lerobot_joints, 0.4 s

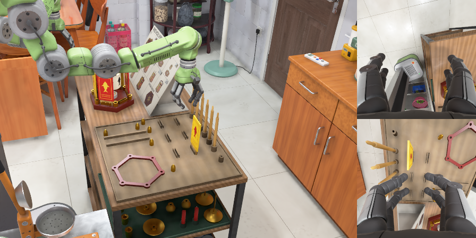R joints 14 18 55 33 124 135 -56, 583 -351 206, -4 -9 -100, -99 17 2, 34, tips 19 -25 146, 18 25 146, -18 25 147, -18 -25 146. L joints 43 -17 64 64 121 147 -129, 373 467 169, 0 0 -100, 89 -46 0, 126, tips 18 74 147, 18 -74 147, -18 -74 147, -18 74 147. Torso joints 841. Base. Camera -231 -1422 1028, 49 67 -56, 82 -56 4
{"right_j1.pos": 14.4, "right_j2.pos": 17.8, "right_j3.pos": 54.6, "right_j4.pos": 33.1, "right_j5.pos": 124.1, "right_j6.pos": 134.6, "right_j7.pos": -56.5, "right_grip.pos": 27, "right_thumb_x.pos": 18.6, "right_thumb_y.pos": -25.1, "right_thumb_z.pos": 146.1, "right_index_x.pos": 18.4, "right_index_y.pos": 25.0, "right_index_z.pos": 146.4, "right_middle_x.pos": -18.4, "right_middle_y.pos": 25.1, "right_middle_z.pos": 146.7, "right_ring_x.pos": -18.4, "right_ring_y.pos": -24.7, "right_ring_z.pos": 146.4, "left_j1.pos": 42.9, "left_j2.pos": -16.6, "left_j3.pos": 64.3, "left_j4.pos": 64.3, "left_j5.pos": 120.8, "left_j6.pos": 147.0, "left_j7.pos": -129.5, "left_grip.pos": 100, "left_thumb_x.pos": 18.4, "left_thumb_y.pos": 74.0, "left_thumb_z.pos": 146.6, "left_index_x.pos": 18.4, "left_index_y.pos": -74.1, "left_index_z.pos": 146.5, "left_middle_x.pos": -18.4, "left_middle_y.pos": -74.1, "left_middle_z.pos": 146.5, "left_ring_x.pos": -18.4, "left_ring_y.pos": 74.1, "left_ring_z.pos": 146.5, "t1.pos": 841.4, "forward.pos": 0.0, "left.pos": 0.0, "turn_left.pos": 0.0}

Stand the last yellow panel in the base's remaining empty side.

{"right_j1.pos": 19.9, "right_j2.pos": 24.1, "right_j3.pos": 44.6, "right_j4.pos": 33.4, "right_j5.pos": 129.0, "right_j6.pos": 126.5, "right_j7.pos": -50.6, "right_grip.pos": 27, "right_thumb_x.pos": 18.6, "right_thumb_y.pos": -25.1, "right_thumb_z.pos": 146.1, "right_index_x.pos": 18.4, "right_index_y.pos": 25.5, "right_index_z.pos": 146.3, "right_middle_x.pos": -18.4, "right_middle_y.pos": 25.2, "right_middle_z.pos": 146.6, "right_ring_x.pos": -18.4, "right_ring_y.pos": -25.5, "right_ring_z.pos": 146.3, "left_j1.pos": 42.9, "left_j2.pos": -16.5, "left_j3.pos": 64.3, "left_j4.pos": 64.3, "left_j5.pos": 120.8, "left_j6.pos": 146.9, "left_j7.pos": -129.5, "left_grip.pos": 100, "left_thumb_x.pos": 18.4, "left_thumb_y.pos": 74.0, "left_thumb_z.pos": 146.6, "left_index_x.pos": 18.4, "left_index_y.pos": -74.1, "left_index_z.pos": 146.5, "left_middle_x.pos": -18.4, "left_middle_y.pos": -74.1, "left_middle_z.pos": 146.5, "left_ring_x.pos": -18.4, "left_ring_y.pos": 74.1, "left_ring_z.pos": 146.5, "t1.pos": 841.4, "forward.pos": 0.1, "left.pos": 0.0, "turn_left.pos": 0.0}
